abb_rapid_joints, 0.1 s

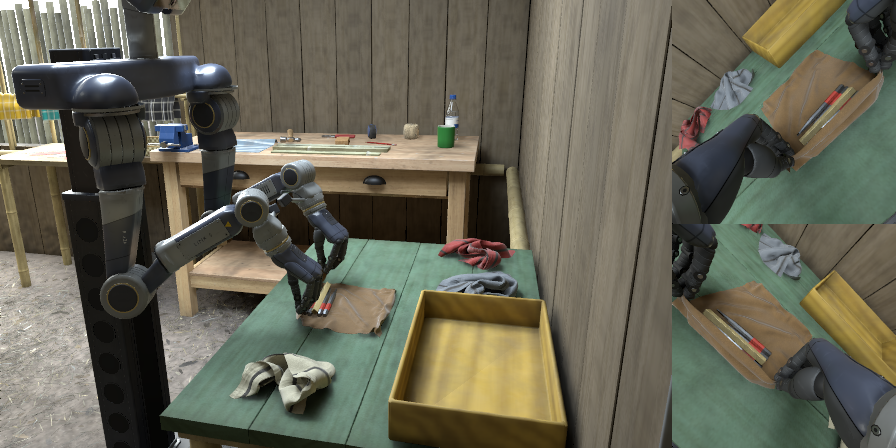R joints 39 6 -58 115 4 -89 10, 401 -97 50, -15 2 -99, 97 21 -14, 0, tips 13 44 125, 21 53 126, 4 48 126, -13 47 122, -28 49 109. L joints -5 2 -8 116 2 -89 3, 397 111 50, -14 -3 -99, -97 21 13, 0, tips 16 -41 125, 22 -52 126, 4 -48 126, -13 -47 122, -28 -49 110. Torso joints 570. Base. Camera 776 -1149 580, -26 92 -30, 97 26 -2
T_ROB_R: MoveAbsJ [38.8,6.4,-57.9,114.9,3.9,-89.0,10.1], vmax, fine, tool0;
T_ROB_R: g_MoveTo 0.0;
T_ROB_R: Set_thumb [12.6,43.9,124.9];
T_ROB_R: Set_index [21.0,52.5,126.2];
T_ROB_R: Set_middle [3.8,48.1,125.9];
T_ROB_R: Set_ring [-12.6,47.0,121.8];
T_ROB_R: Set_little [-28.0,49.4,109.5];
T_ROB_L: MoveAbsJ [-4.8,2.0,-8.4,116.3,2.3,-88.8,2.8], vmax, fine, tool0;
T_ROB_L: g_MoveTo 0.0;
T_ROB_L: Set_thumb [16.4,-41.2,125.3];
T_ROB_L: Set_index [22.4,-52.5,126.3];
T_ROB_L: Set_middle [4.3,-47.9,125.9];
T_ROB_L: Set_ring [-12.7,-46.9,122.0];
T_ROB_L: Set_little [-28.0,-48.8,109.6];
Set_torso [570.0];
Set_base [0.0,0.0,0.0];

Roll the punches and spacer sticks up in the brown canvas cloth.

T_ROB_R: MoveAbsJ [39.6,9.5,-60.0,114.3,5.8,-89.7,12.4], vmax, fine, tool0;
T_ROB_R: Set_thumb [17.7,72.5,112.0];
T_ROB_R: Set_index [19.3,33.0,118.2];
T_ROB_R: Set_middle [4.8,39.8,121.6];
T_ROB_R: Set_ring [-12.6,46.9,121.8];
T_ROB_L: MoveAbsJ [-4.7,3.6,-8.3,115.8,2.6,-89.9,2.8], vmax, fine, tool0;
T_ROB_L: Set_thumb [17.6,-67.8,113.7];
T_ROB_L: Set_index [19.6,-35.9,119.1];
T_ROB_L: Set_middle [4.7,-41.0,122.4];
T_ROB_L: Set_ring [-12.6,-47.6,121.9];
T_ROB_L: Set_little [-27.9,-48.8,109.7];
Set_torso [569.0];
Set_base [-0.1,-0.1,0.0];
